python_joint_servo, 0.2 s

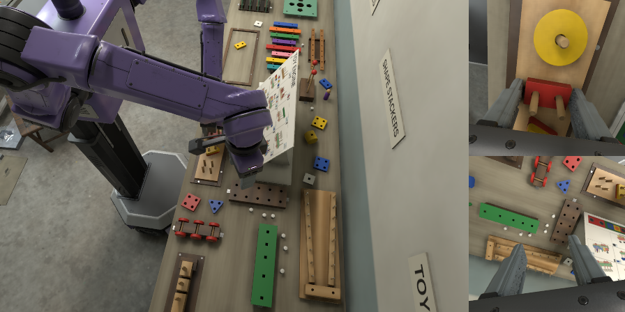R joints 157 16 3 88 7 -83 -3, 530 -320 381, 0 0 -100, -48 88 0, 56. L joints 109 -5 38 99 -60 -43 6, 394 -1 33, 0 0 -100, 100 -1 0, 62. Torso joints 817. Base. Camera 551 -605 950, -6 49 -87, 99 14 1
right.servo_j([2.742, 0.283, 0.052, 1.532, 0.120, -1.447, -0.045])
right.gripper.move(0.056)
left.servo_j([1.902, -0.082, 0.669, 1.734, -1.039, -0.747, 0.098])
left.gripper.move(0.062)
torso.move(0.817)
base.move(0.000, 0.000, 0.000)

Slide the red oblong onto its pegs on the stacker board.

right.servo_j([2.769, 0.307, 0.062, 1.606, 0.067, -1.398, -0.121])
right.gripper.move(0.066)
left.servo_j([1.978, -0.037, 0.691, 1.805, -1.003, -0.769, 0.092])
